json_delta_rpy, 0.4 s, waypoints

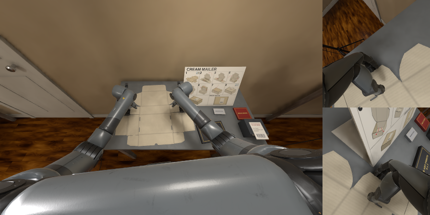R 547 -175 823, 2 54 -84, -5 -84 -54, 55, tips 17 12 124, 27 84 125, 6 84 125, -16 81 121. L 562 171 822, -3 -54 -84, -3 -84 54, 54, tips 17 -13 124, 27 -83 125, 6 -84 125, -16 -82 121. Base. Head -6 58. Camera 120 -7 1523, 53 -5 -85, -10 -99 0

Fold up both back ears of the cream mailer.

{"right": {"position": {"x": 1.5, "y": 17.6, "z": 35.5}, "rotation": {"roll": 1.0, "pitch": -0.2, "yaw": 0.0}, "grip": 0.53, "thumb": {"thumb_x": 0.5, "thumb_y": 0.8, "thumb_z": 0.2}, "index": {"index_x": 0.0, "index_y": -3.0, "index_z": -1.0}, "middle": {"middle_x": 0.0, "middle_y": -5.0, "middle_z": -1.0}, "ring": {"ring_x": -0.5, "ring_y": 0.4, "ring_z": 0.1}}, "left": {"position": {"x": -0.6, "y": -17.1, "z": 35.2}, "rotation": {"roll": -1.4, "pitch": 0.1, "yaw": -0.5}, "grip": 0.53, "thumb": {"thumb_x": 0.4, "thumb_y": 0.2, "thumb_z": 0.1}, "index": {"index_x": 0.0, "index_y": 1.7, "index_z": 0.1}, "middle": {"middle_x": 0.0, "middle_y": 5.4, "middle_z": 0.3}, "ring": {"ring_x": -0.4, "ring_y": 0.3, "ring_z": 0.1}}}
